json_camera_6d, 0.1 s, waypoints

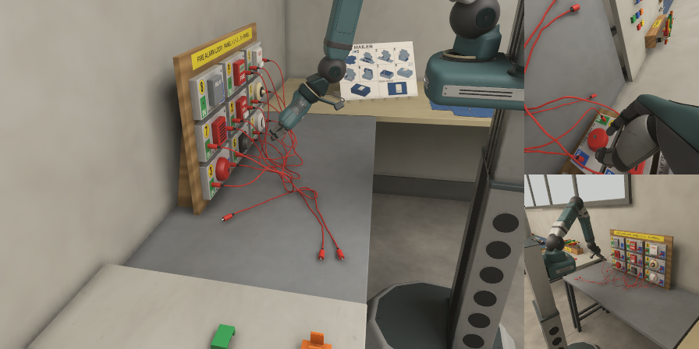R 45 -119 1181, -42 42 81, -57 57 -59, 13, tips 15 27 124, 15 66 125, 7 43 74. Base. Camera 1442, -4 -89 -45
{"arm": {"position": [0.045, -0.119, 1.181], "rotation": [0.709, 0.705, 0.007, -0.566, 0.575, -0.591], "gripper": 0.013, "thumb": [0.015, 0.027, 0.124], "index": [0.015, 0.066, 0.125], "middle": [0.007, 0.043, 0.074]}, "base": [0.000, 0.000, 0.000]}

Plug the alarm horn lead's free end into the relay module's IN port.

{"arm": {"position": [0.058, -0.097, 1.154], "rotation": [0.529, 0.736, -0.424, -0.795, 0.255, -0.550], "gripper": 0.014, "thumb": [0.015, 0.026, 0.124], "index": [0.015, 0.067, 0.125], "middle": [0.007, 0.044, 0.074]}, "base": [0.000, 0.000, 0.000]}
